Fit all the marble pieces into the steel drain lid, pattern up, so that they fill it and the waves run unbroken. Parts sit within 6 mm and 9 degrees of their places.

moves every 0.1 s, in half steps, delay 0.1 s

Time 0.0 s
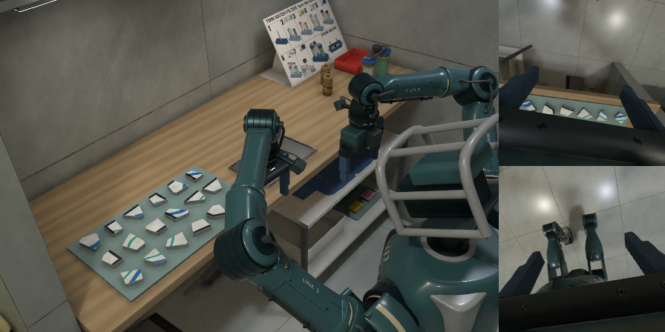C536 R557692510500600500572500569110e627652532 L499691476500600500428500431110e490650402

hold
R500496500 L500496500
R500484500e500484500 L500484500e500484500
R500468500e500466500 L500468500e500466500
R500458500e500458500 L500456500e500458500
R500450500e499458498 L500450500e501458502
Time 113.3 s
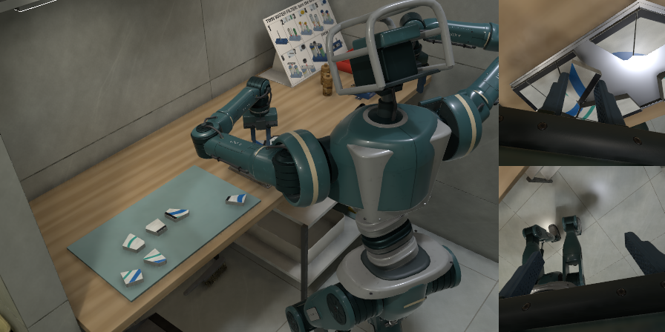C536 R604692597500600501593500537110e677652584 L499743617501600500599499513036e461693550

L581504540500410500500
L579508541500414500500
L578512539501418502500
L563512532503434501500
L544512522502456499500
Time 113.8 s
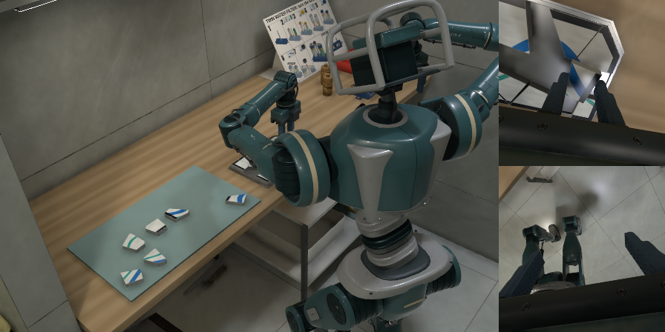C536 R604692597500600501593500537110e676652584 L519745627502600499564500577036e479694563

L523510513500474500500
hold
hold
L499500498
hold
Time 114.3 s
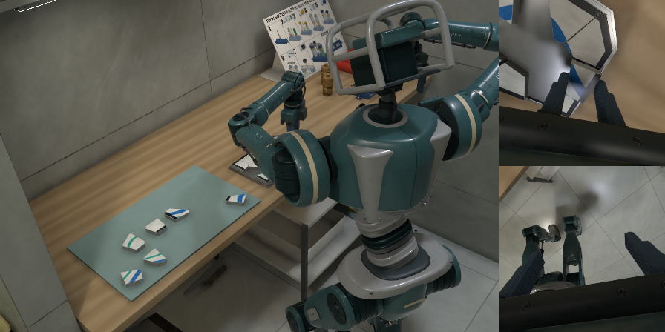C536 R604692597500600501593500537110e677652584 L525747630502600500545500589036e485695566

hold
L500500500
L501502497
L501504497
L500510500
L498516501
L501518502
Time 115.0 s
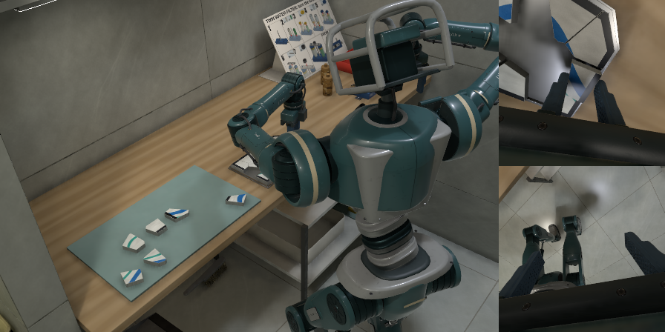C536 R604692597500600501593500537110e677652584 L525749630502600500545500589036e485696566

L501514502500502500500
L501508502
L501506502
hold
hold
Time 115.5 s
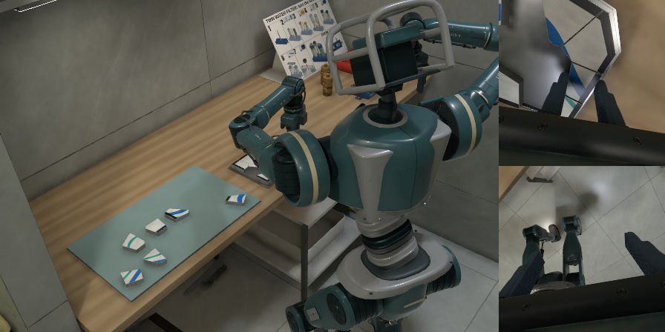C536 R604692597500600501593500537110e677652584 L525752630502600499546500589036e486697566

hold
hold
L500502500500500500526
hold
hold
hold
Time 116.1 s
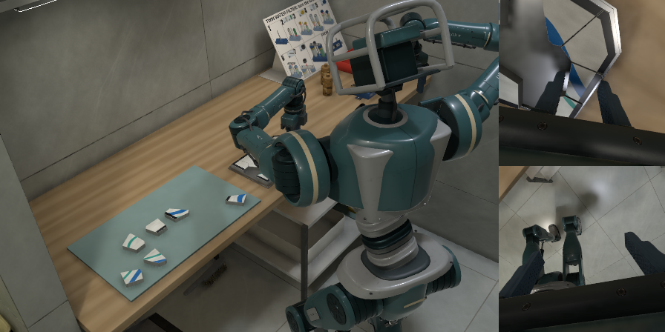C536 R604692597500600501593500537110e677652584 L526752630501600500546500589050e486698566

hold
hold
L500494500
L500484500
L497474495500506500500
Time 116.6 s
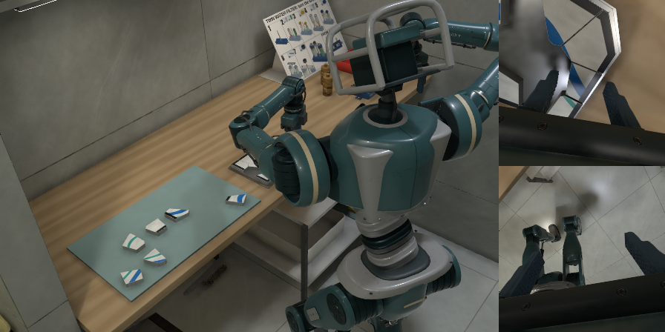C536 R604692597500600501593500537110e677652584 L525751630501600500546500589062e486697566

L490470485500516500500
L477472467499526498500
L463478445499534498500
L451486426500540500500
L443494412500540500500
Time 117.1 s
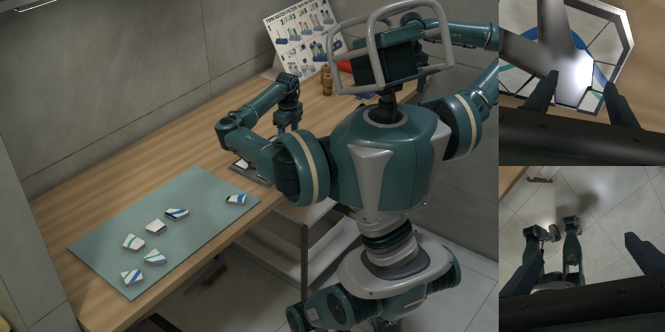C536 R604692597500600500593500537110e677652584 L520745623502600500562499579062e476695562

L437498405500540500500
L436500403500542500500
L438502402498542501500
L438502402497542499500
L436500403497542499500
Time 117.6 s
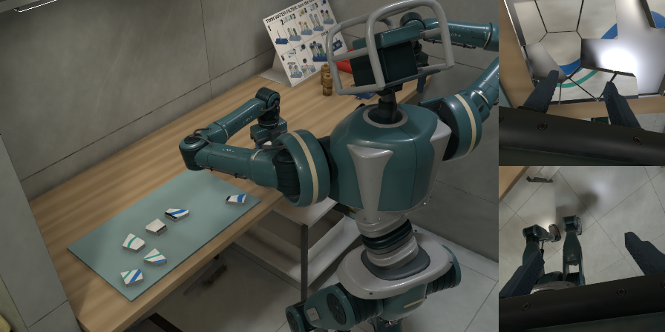C536 R604692597500600500593500537110e677652584 L502744595501600501589499545062e453695541

L436500403498542501500
L436502403498542501500
L436506403498540501500
L440508407498540501500
L447512419499542498500
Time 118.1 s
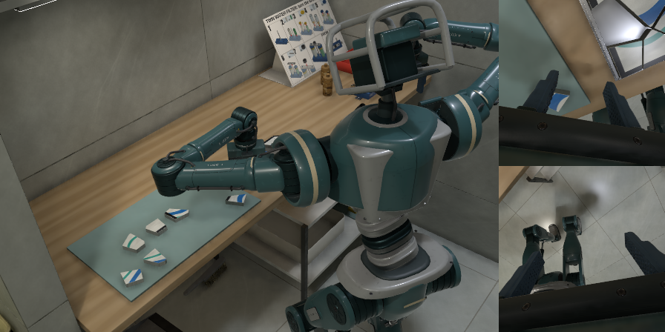C536 R604692597500600500593500537110e677652584 L486744571500600501599500511062e439692511

L458514436499538498500
L473514458498530501500
L486510478498520501500
hold
hold
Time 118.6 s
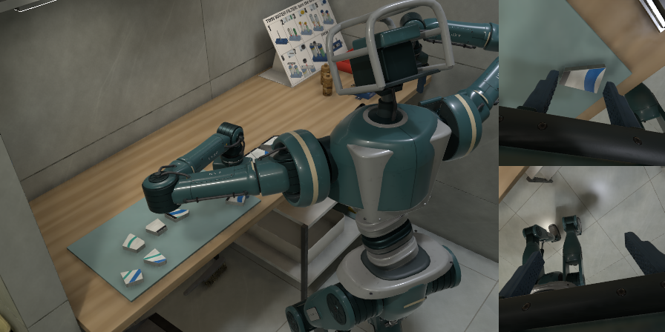C536 R604692597500600500593500537110e677652584 L476747556501600501598500480062e438689491

L498500501
hold
L500506500500500500505
L499514498
L499520498500502500500
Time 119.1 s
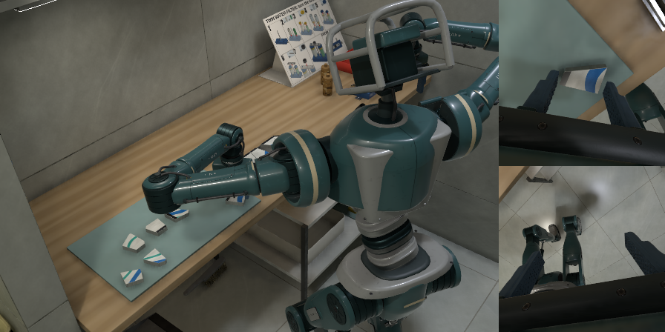C536 R604692597500600501593500537110e677652584 L476748556501600500598499480066e438689491

L499518498
L500512500
L500506500
hold
hold
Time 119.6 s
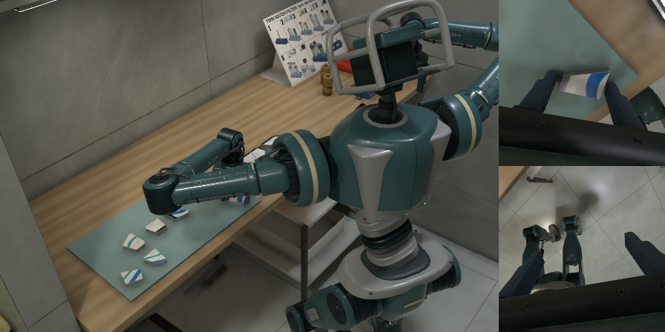C536 R604692597500600501593500537110e677652584 L475752556501600500598499479067e438690490

L500500500500500500484
hold
hold
hold
L500498500
L500486500500500500492
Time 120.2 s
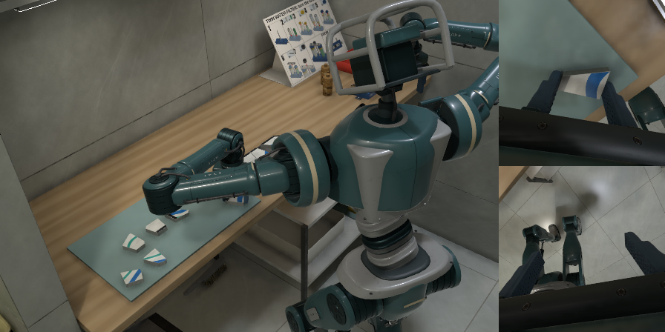C536 R604692597500600501593500537110e677652584 L475752556501600500598499479056e438690490

L502474504
L505470513500504500500
L510472527500508500500
L518478550500510500500
L526486573500512500500e505510584
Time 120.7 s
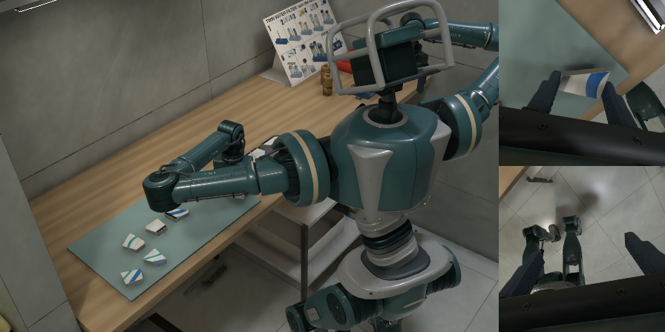C536 R604692597500600501593500537110e677652584 L477746559501600501597500476056e438690494

L531492590500512500500e511506601
L534496596500510500500e521508605
L536498596500510500500e527510599
L537500598503512501500e537514598
L536500599503512501500e540506590
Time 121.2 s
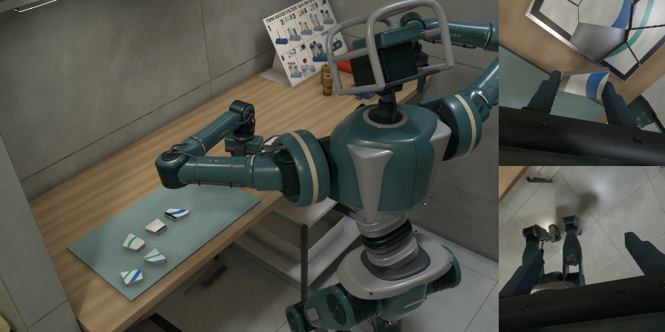C536 R604692597500600501593500537110e676652584 L485744582501600500594499466056e442692520

L535500597500512500500e548504588
L535502597500512500500e552500583
L535506597502510499500e559502579
L532510592502510499500e561504570
L529512582503512501500e557498560
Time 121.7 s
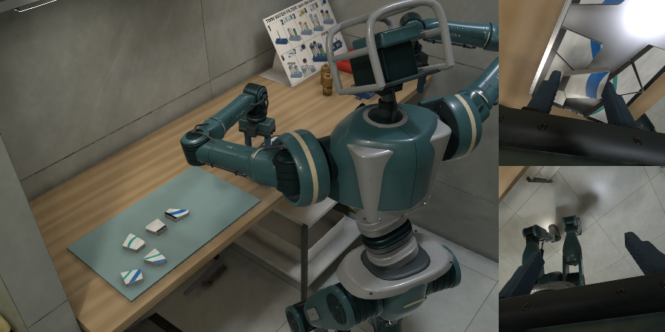C536 R604692597500600501593500537110e677651584 L495744609501600499590499456056e456693545

L520514558503512501500
L512512535502510499500
L504508516
hold
hold
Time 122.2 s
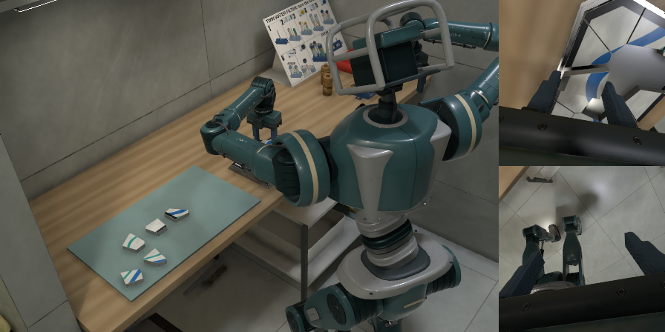C536 R604692597500600501593500537110e677652584 L501747623502600500585498448056e467693555

hold
L498502501
L498508501501500502500
L500516500
L500520500
L498516501
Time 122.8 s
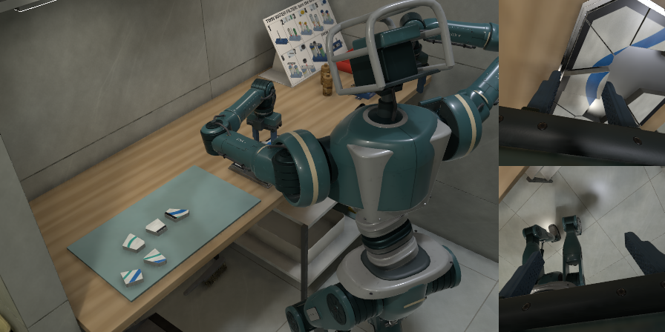C536 R604692597500600501593500537110e677652584 L500749623501600500585499448056e467694555

L498510501
L497506499
L497504499
L500502500
hold
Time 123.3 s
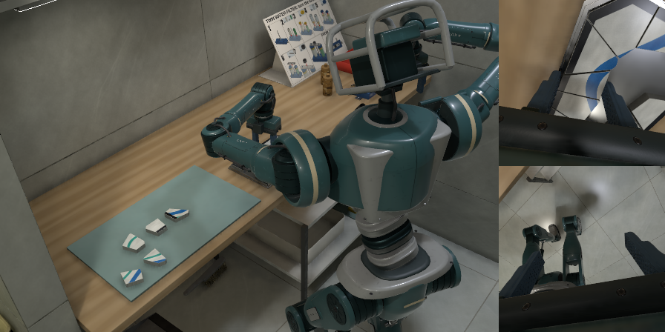C536 R604692597500600501593500537110e677652584 L500752623501600500585499448056e467696555

hold
L500500500500500500510
L500500500500500500506
hold
hold
hold
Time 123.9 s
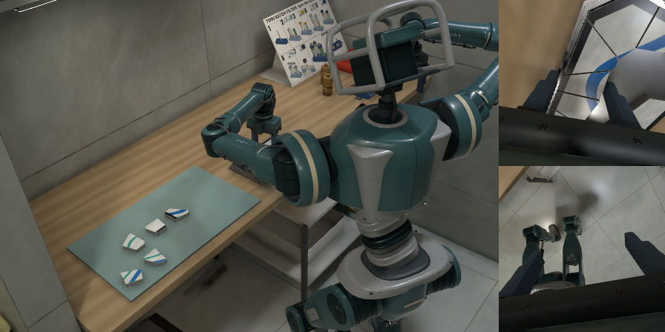C536 R604692597500600501593500537110e677652584 L500752623501600500585499448062e467696555

L500490500
L499478498
L491470491500502500500
L482470480
L466476459500504500500
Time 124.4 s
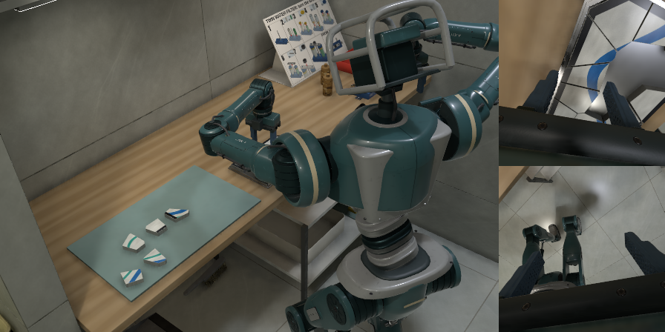C536 R604692597500600501593500537110e677652584 L499747622501600501585500447062e466694554

L450482441500506500500
L433488423499506498500
L423496408
L418500403498504501500
L417500402498506501500
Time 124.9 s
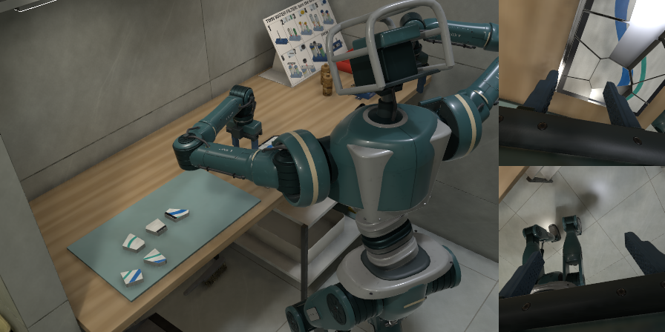C536 R604692597500600500593500537110e677652584 L482744602501600501583500443062e450692537

L417500402499506498500
L418500403499504498500
L417500402498504501500
L418500403498504501500
L418500403499506498500
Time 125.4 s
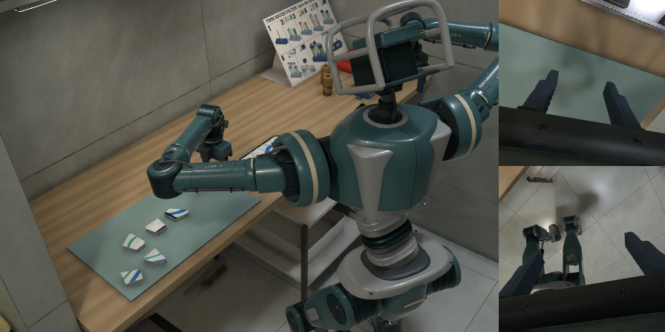C536 R604692597500600500593500537110e677652584 L458744575500600501580500439062e438689505

L418500403500506500500
L418500403498504501500
L418500403498504501500
L418504403500504500500
L421506404500504500500
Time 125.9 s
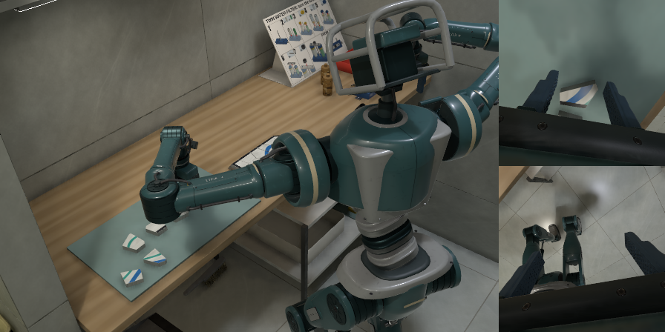C536 R604692597500600500593500537110e677652584 L435744549500600501577501436062e440683475

L429508416500504500500
L442512431500506500500
L461514453
L476512472498504501500
L489508488
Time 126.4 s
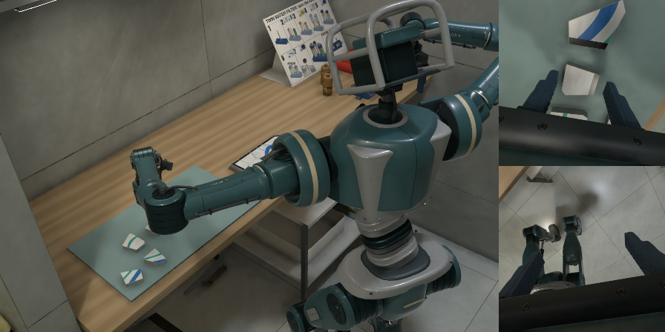C536 R604692597500600501593500537110e677652584 L419747530500600501574501433062e446677460

hold
hold
hold
L500510500500500500497
L497518499
L497520499
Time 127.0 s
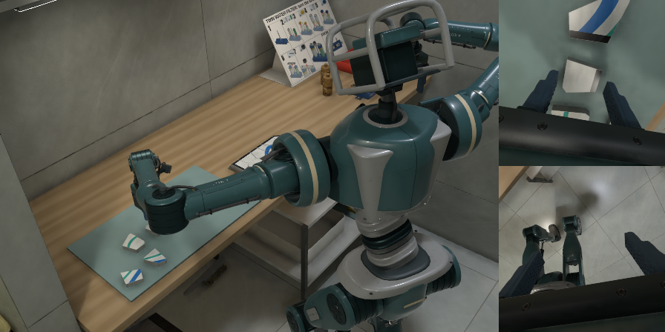C536 R604692597500600501593500537110e677652584 L419748529500600501573501432062e446677460

L500516500
hold
L500502500
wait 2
L500500500500500500484
hold
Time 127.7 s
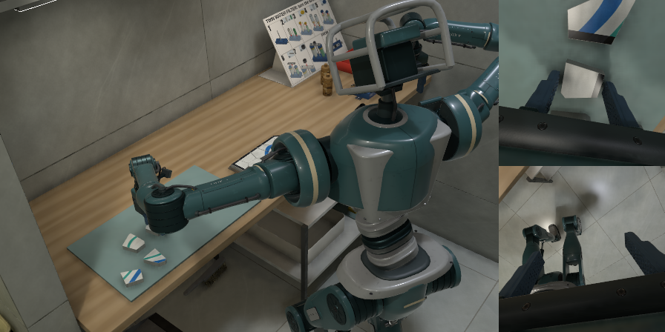C536 R604692597500600501593500537110e677652584 L418752529500600501573501432059e445677461

hold
hold
hold
hold
L501494502500500500493
L501482502
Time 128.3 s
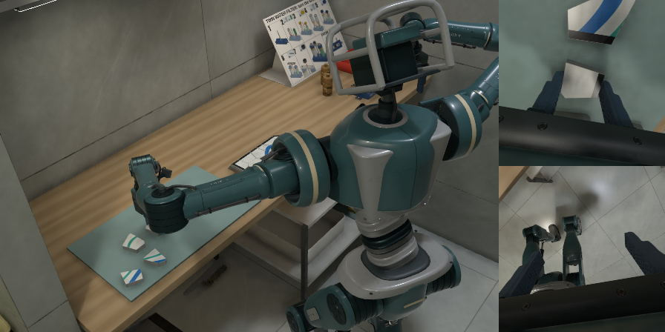C536 R604692597500600501593500537110e677652584 L418752529500600501573501432049e445677461

L505472504
L515470510
L531474524
L550480541
L570488558
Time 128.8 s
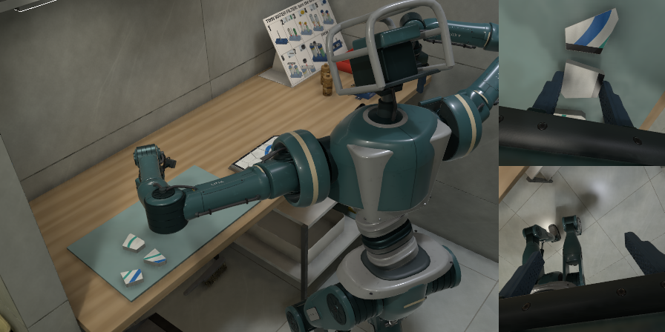C536 R604692597500600501593500537110e677652584 L423745533500600501573501432049e445677461

L587494569
L597498577
L600498580
L600500580e477526588
L599500578e483520598
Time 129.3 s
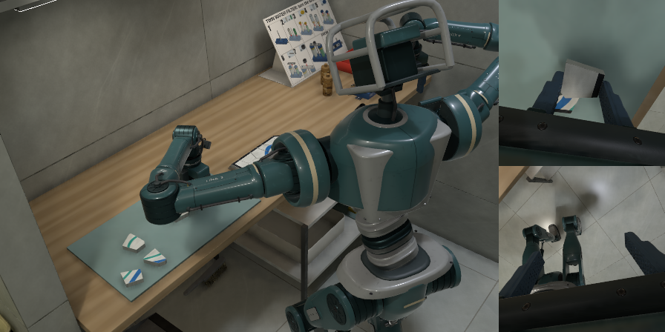C536 R604692597500600501593500537110e677652584 L449743553500600501573500432049e440683475

L598498579
L599500578
L600500580
L598500579
L599500578
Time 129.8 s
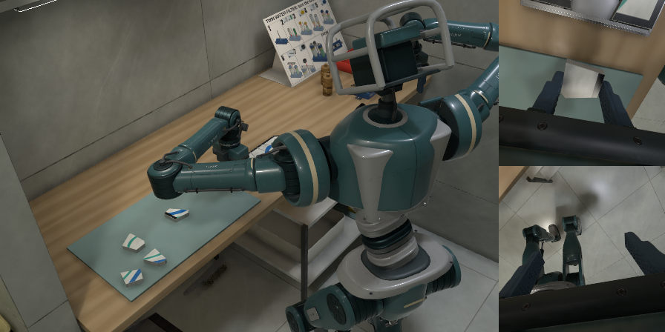C536 R604692597500600501593500537110e677652584 L476743574500600500573500432049e438690505

L599500578
L598500579e550506614
L600500580
L600500580502502499500
L599504578
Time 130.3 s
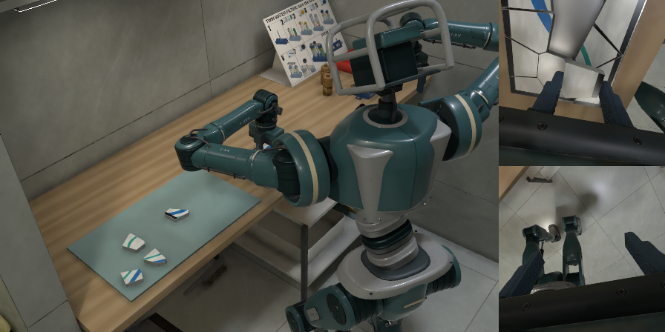C536 R604692597500600501593500537110e676652584 L504743596501600500573500432049e451694538

L591508571
L576510561
L558512548
L537512530
L518510516
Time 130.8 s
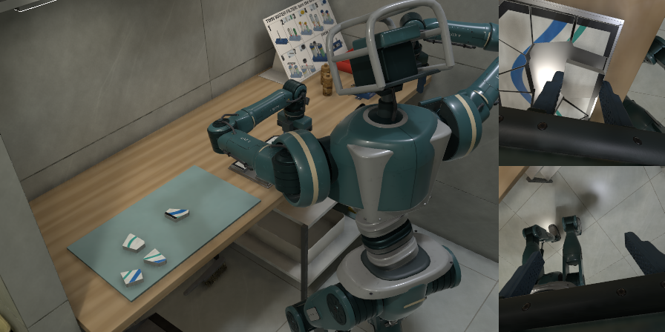C536 R604692597500600501593500537110e676652584 L526746612501600500573499431049e471695558

L506504506
hold
hold
L498502501
L500508500
L500516500
